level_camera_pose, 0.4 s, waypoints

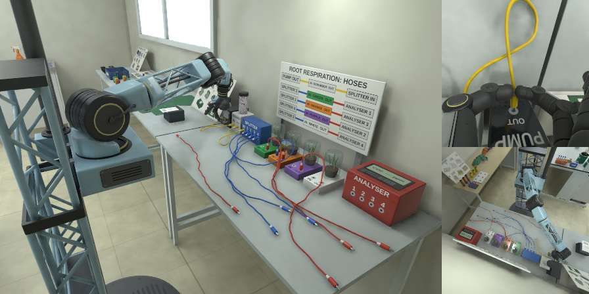R -6 609 1654, -9 98 19, -57 -20 80, 0, tips 0 -15 159, 30 115 164, 0 9 161, -30 115 165. Base. Camera 659, 0 43 90, 100 0 0
R499652663491598519443480580000t500500500i500500500m500500500r500500500 B500500500

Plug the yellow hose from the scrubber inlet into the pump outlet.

R500654665491598519443480580000t500504498m500494496r500499500
